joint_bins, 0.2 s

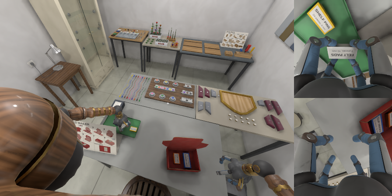R joints 100 60 -126 107 55 -65 -8, 423 -451 178, 4 13 -99, 86 49 10, 90, tips 0 -55 179, 54 0 178, 0 55 179, -54 0 179. L joints 73 58 -128 81 56 -53 51, 514 453 61, 0 1 -100, -94 -35 -1, 66, tips 0 43 178, 42 2 177, -2 -42 177, -44 -2 177. Torso joints 711. Base. Camera 107 28 1132, 60 23 -77, 36 -93 0

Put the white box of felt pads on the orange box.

128 128 128 128 128 128 128 117 128 128 128 128 128 128 128 128 128 128 128 128 131 134 128 145 126 119 141 66 128 128 128 127 127 128 129 128 128 128 128 128 128 128 128 128
